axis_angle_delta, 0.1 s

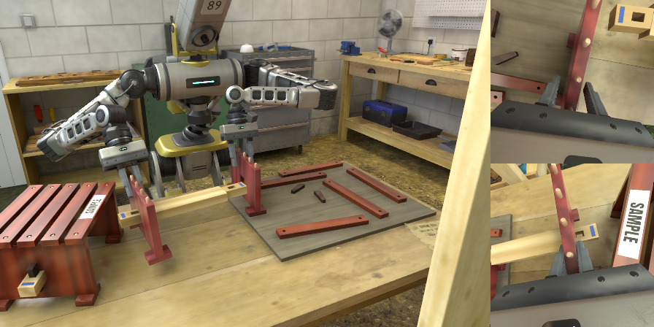R 447 -292 165, 61 11 -79, 11 -99 -6, 18. L 321 51 137, 33 -2 -94, -4 -100 0, 44. Base. Camera 1318 -362 580, -85 36 -38, 39 92 -2

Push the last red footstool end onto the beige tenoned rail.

right position: 0.0 0.0 0.2; rotation: 0.72 -0.70 0.01 0.6; gripper: 0.0
left position: -0.1 0.0 -1.1
base: 0.0 0.0 0.0
